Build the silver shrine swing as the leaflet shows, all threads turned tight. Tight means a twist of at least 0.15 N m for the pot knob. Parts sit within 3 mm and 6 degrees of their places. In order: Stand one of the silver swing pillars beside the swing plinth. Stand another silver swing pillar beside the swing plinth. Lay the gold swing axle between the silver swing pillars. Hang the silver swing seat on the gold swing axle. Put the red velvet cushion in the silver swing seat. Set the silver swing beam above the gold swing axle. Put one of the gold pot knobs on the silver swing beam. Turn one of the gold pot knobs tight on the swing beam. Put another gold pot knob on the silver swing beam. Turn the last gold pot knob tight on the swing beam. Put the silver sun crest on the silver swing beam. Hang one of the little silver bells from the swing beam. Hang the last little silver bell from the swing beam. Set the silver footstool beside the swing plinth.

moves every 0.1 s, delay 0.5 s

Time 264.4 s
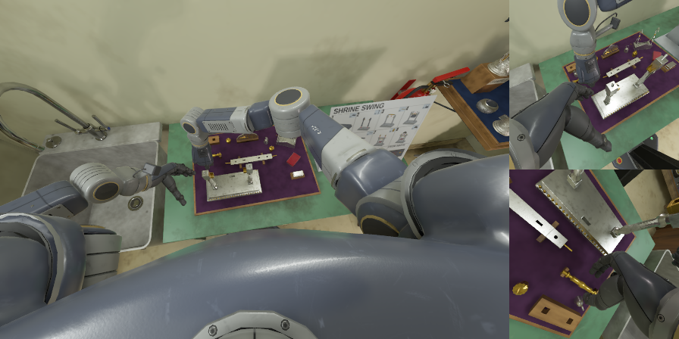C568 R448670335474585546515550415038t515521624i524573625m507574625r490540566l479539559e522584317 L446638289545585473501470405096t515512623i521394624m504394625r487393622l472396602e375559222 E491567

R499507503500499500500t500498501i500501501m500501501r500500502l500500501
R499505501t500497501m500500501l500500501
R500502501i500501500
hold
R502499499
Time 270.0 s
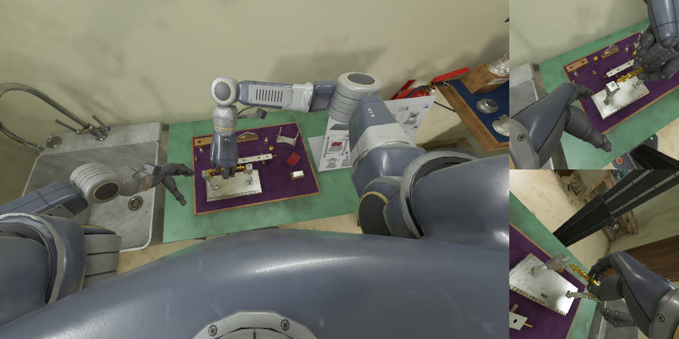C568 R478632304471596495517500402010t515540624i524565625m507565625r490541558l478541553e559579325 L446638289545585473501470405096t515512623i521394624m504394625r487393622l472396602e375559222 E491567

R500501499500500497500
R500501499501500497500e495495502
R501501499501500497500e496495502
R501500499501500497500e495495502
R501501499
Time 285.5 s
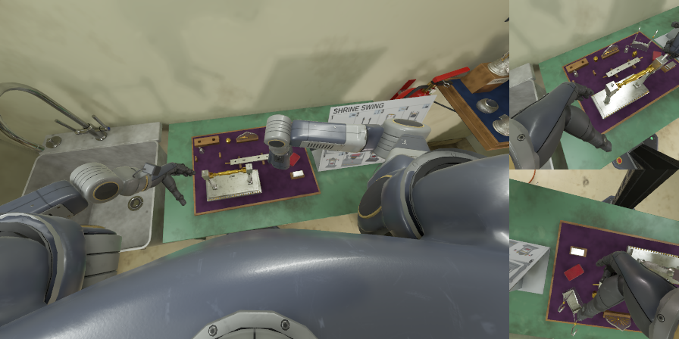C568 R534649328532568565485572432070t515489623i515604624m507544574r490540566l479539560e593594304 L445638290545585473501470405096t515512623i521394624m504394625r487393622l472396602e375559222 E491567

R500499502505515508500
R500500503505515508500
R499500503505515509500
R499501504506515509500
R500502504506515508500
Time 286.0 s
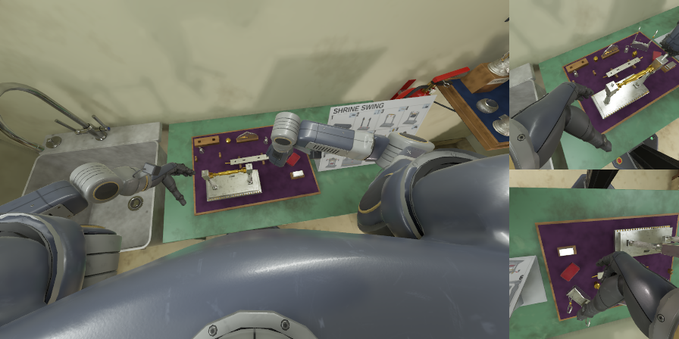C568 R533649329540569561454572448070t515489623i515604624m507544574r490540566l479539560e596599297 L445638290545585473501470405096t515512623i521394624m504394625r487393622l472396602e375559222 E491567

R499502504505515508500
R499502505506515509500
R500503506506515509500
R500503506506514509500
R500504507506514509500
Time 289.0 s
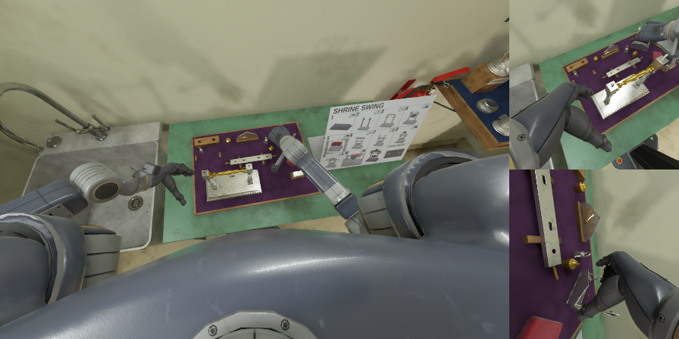C568 R532672357536582544427495568070t515489623i515604624m507544574r490540566l479539560e581626256 L445638290545585473501470405096t515512623i521394624m504394625r487393622l472396602e375559222 E491567

R507511506
R505508504
R503505502
R503503501
R502503501
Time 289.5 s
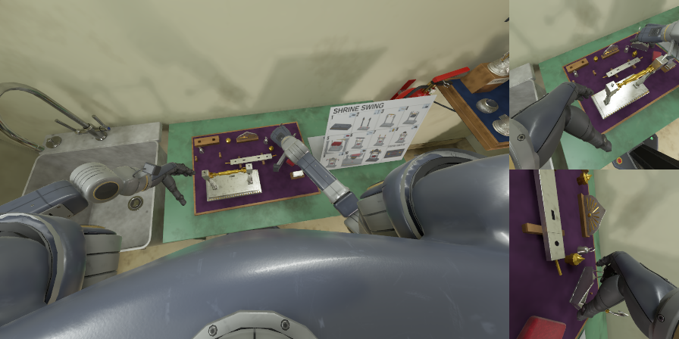C568 R535678361536582544427496568070t515489623i515604624m507544574r490540566l479539560e580626258 L445638290545585473501470405096t515512623i521394624m504394625r487393622l472396602e375559222 E491567

hold
hold
hold
hold
hold
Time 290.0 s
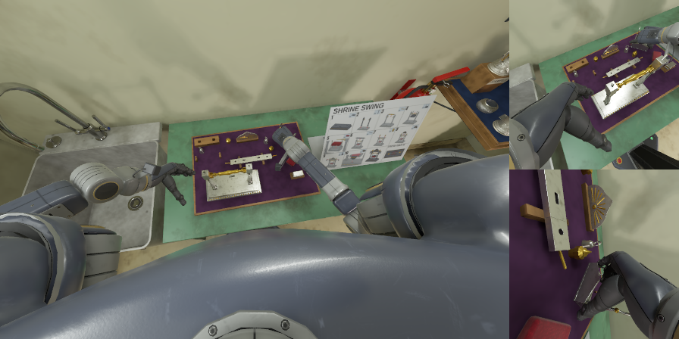C568 R537681363536582544427496568070t515489623i515604624m507544574r490540566l479539560e580626259 L445638290545585473501470405096t515512623i521394624m504394625r487393622l472396602e375559222 E491567

hold
Ri501500500
hold
hold
R500501499499500499500
R500501499498500498500
R501501499499500498500m499500500
Ri501502499
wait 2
Rt500508501i500498501
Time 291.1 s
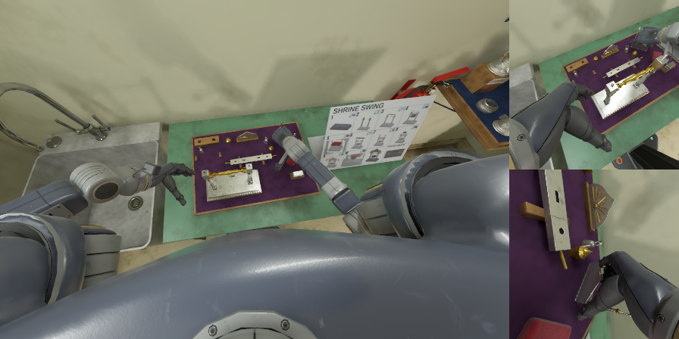C568 R537682363537582544427497568069t515489623i515603625m507544574r490540566l479539560e580626260 L445638290545585473501470405096t515512623i521394624m504394625r487393622l472396602e375559222 E491567

Ri500499500
hold
Rt500504501i501495501
Rt501511502i501487503m501500497r500501498l500500498
R500500499t501519503i501480504r500500497l500500497
Rt501522503i501480504m501500497l501500497
Rt501523501i501478503m500500497r500500497l501501497
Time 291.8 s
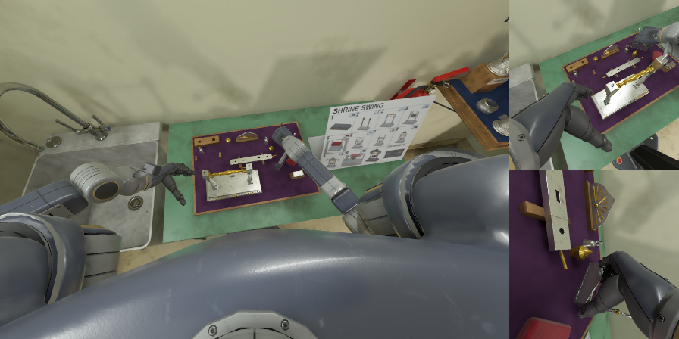C568 R537682363538582544427498568063t515494624i514602625m506544574r490540566l479539560e580626260 L445638290545585473501470405096t515512623i521394624m504394625r487393622l472396602e375559222 E491567

R501497498m500500497r500500497
R501491498m500500497l500500498
R501484491499503499500m500500497r500500497l500500498
R502480479498507497500
R500479468498510496500m500500497r500501497l500501498e498501482
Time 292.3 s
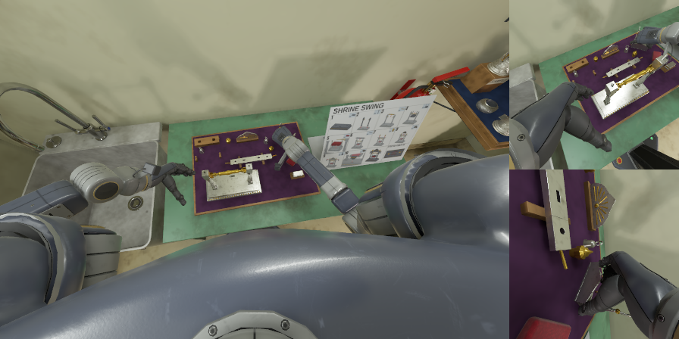C568 R537682363538582544427498568061t515496625i514600625m507544571r490540563l479539556e580626260 L445638290545585473501470405096t515512623i521394624m504394625r487393622l472396602e375559222 E491567

R496480459499512495500e511495492
R492485454500513496500i501480503m500500497r500501498l500501498e520491504
R488492452501512498500e521490513
R485499452502510500500e518490520
R482505452503507502500m500501499r499501499l500501499e513491525
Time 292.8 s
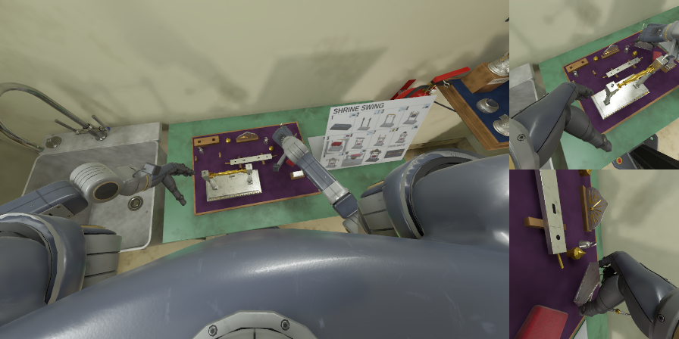C568 R537674354544581538433502574060t515496624i515598626m507544566r490540559l479540553e580626254 L445638290545585473501469405096t515512623i521394624m504394625r487393622l472396602e375559222 E491567

R482510456502504504500e507493526
R484513462501502504500e501495524
R489516473500501503500r500502499e497497520
R496518487e496499513
R500517496e496501507
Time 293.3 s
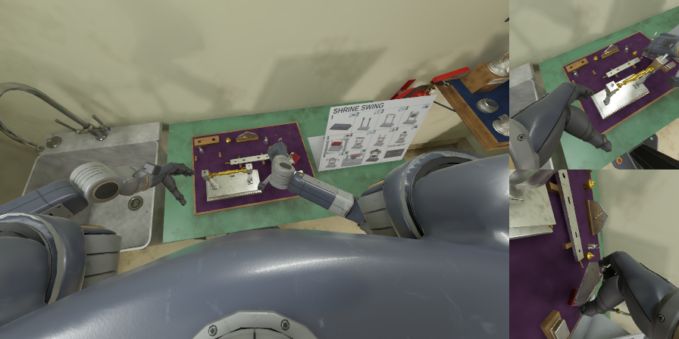C568 R530671328552580531449501586061t515496624i515599626m507544563r490541557l479541551e590620262 L445638290545585473501469405096t515512623i521394624m504394625r487393622l472396602e375559222 E491567

R500512499499500500500e497501503
R500508500e498501501
R501505499e499500501
R501503499
hold
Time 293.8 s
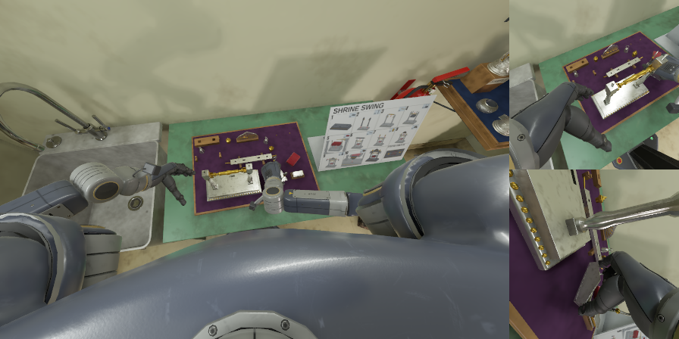C568 R525679317549581530450498587061t515496624i515599626m507545563r490543556l478542551e590619271 L445638290545585473501470405096t515512623i521394624m504394625r487393622l472396602e375559222 E491567

hold
Rt501517502i502485503
Rt500506501i500495501
Rt500499500i500501500
Rt500498500i500502499
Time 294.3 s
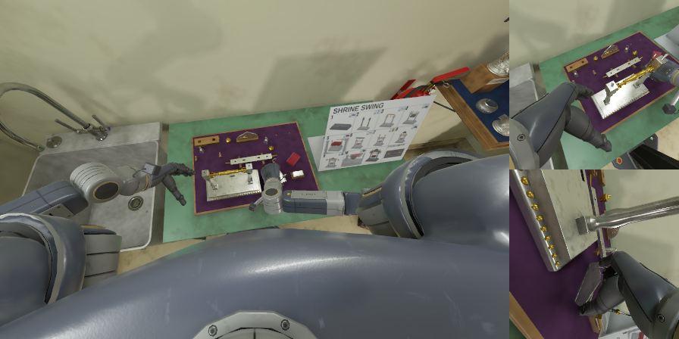C567 R525682317549582530450497587061t515496624i514599626m507545563r490543556l478542551e589619272 L445638290545585473501470405096t515512623i521394624m504394625r487393622l472396602e375559223 E491567

Rt501497500i501503499
hold
Rt501498500
hold
Ri500501500
hold
Rt501502500
Ri501499500
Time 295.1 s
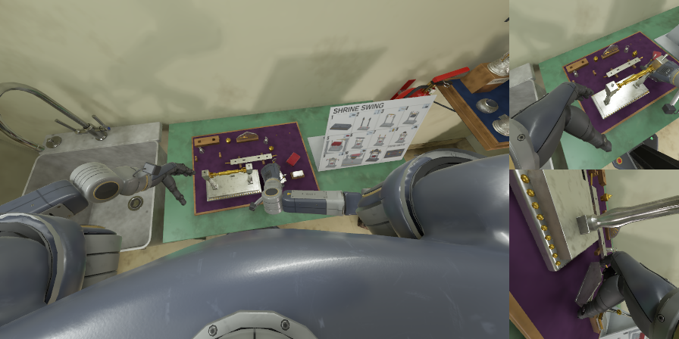C568 R525682317549582530450498587069t515490624i514603624m507545563r490543556l478542551e589619272 L445638290545585473501470405096t515512623i521394624m504394625r487393622l472396602e375559222 E491567

Ri501498500
Ri501498500
hold
Rt500499500
Ri500501500
Rt500498500i500501501m500499503r500499502l500499501
Rm500499507r500496504l501497503
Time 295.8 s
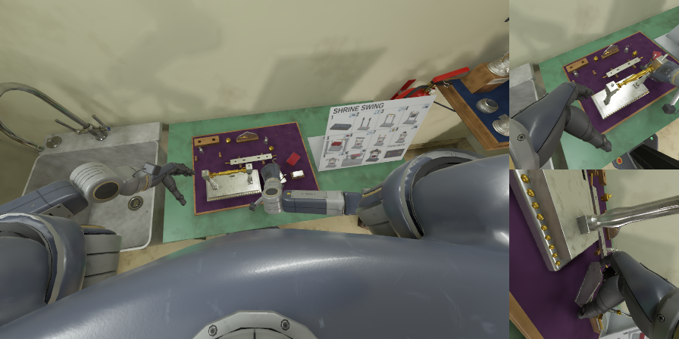C568 R525682317549582530450498587067t515491624i514603624m507545563r490543556l478542551e589619272 L445638290545585473501470405096t515512623i521394624m504394625r487393622l472396602e375559222 E491567

Rm500500506
Rm500500504r500498503
Rl500500501
Rr500501501l500500501
R499498498r500501501
R496492496i501499500r500501501l500500501
R493484494501500501500e498500504
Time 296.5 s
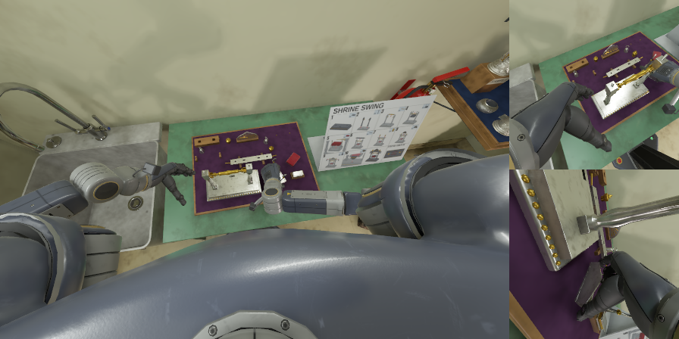C568 R525682317549582530450498587071t515488623i514604624m507544569r490540560l479539554e589619272 L445638290545585473501470405096t515512623i521394624m504394625r487393622l472396602e375559222 E491567

R490477491501500502500m500500502r500500502l501500502e497498513
R489471491499500504500i500501500m500500503e499495519
R491464494496500509500m500500503r500499503e507490516
R495460499493501513500i500501500m500500503r500500502l500500502
R499460503491501514500r500500502
R502464507490500515500r500500502l500500502
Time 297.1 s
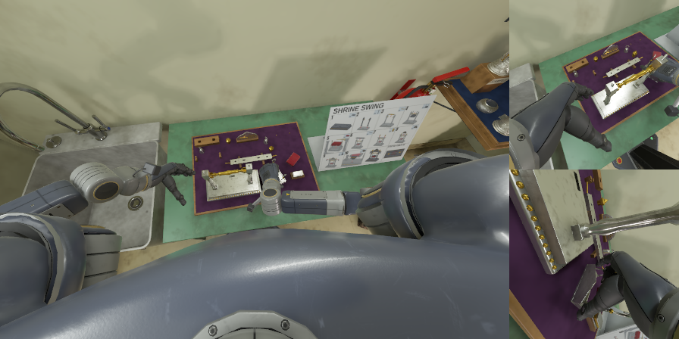C568 R522676315548582531450497587069t515489623i515603624m507544570r490541561l478539555e588619274 L445638290545585473501470405096t515512623i521394624m504394625r487393622l472396602e375559222 E491567

R504469511489500515500
R506475516489500515500l500500501
R508483521488500514500
R512492525488500514500
R517505528488499514500
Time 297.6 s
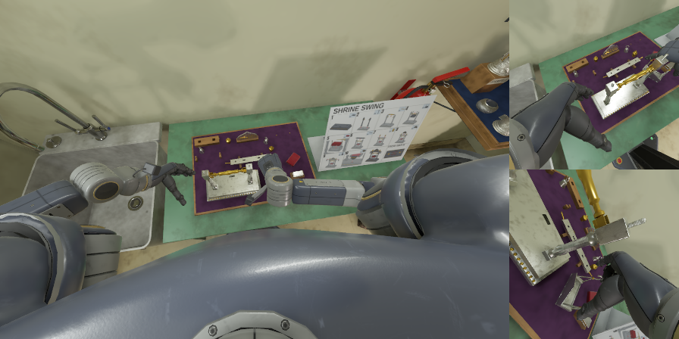C568 R518656315528594518451498587070t515489623i515604624m507544574r490540565l479539558e596613277 L445638290545585473501470405096t515512623i521394624m504394625r487393622l472396602e375559222 E491567

R521516528488500514500
R523525523488501515500
R523531515489501516500
R522532504491501517500e510492483
R519529493493502517500
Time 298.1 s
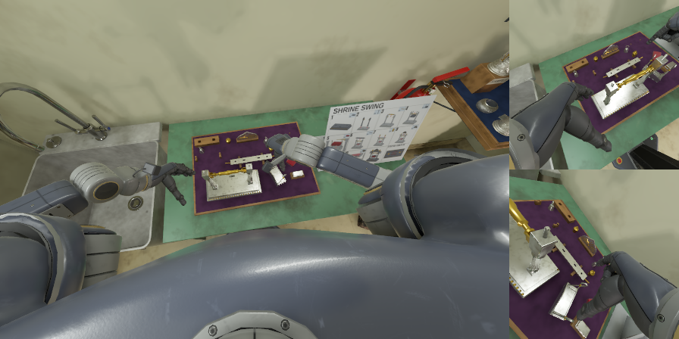C568 R523649326502600495450505587070t515489623i515604624m507544574r490540566l479539559e607604273 L445638290545585473501470405096t515512623i521394624m504394625r487393622l472396602e375559222 E491567

R515524485494502517500
R512519481495502516500
R508512482497501513500
R503507485498500509500
R501504489499500506500
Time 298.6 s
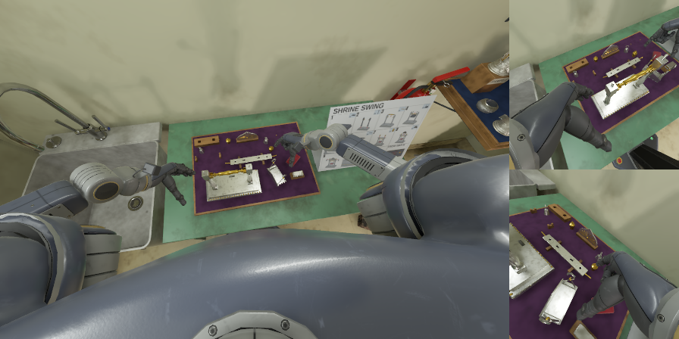C568 R533665332472593477450506587070t515489623i515604624m507544574r490540566l479539559e613598266 L445638290545585473501469405096t515512623i521394624m504394625r487393622l472396602e374559222 E491567

R501502493499500504500
R501501495499500503500
R501501497
hold
hold
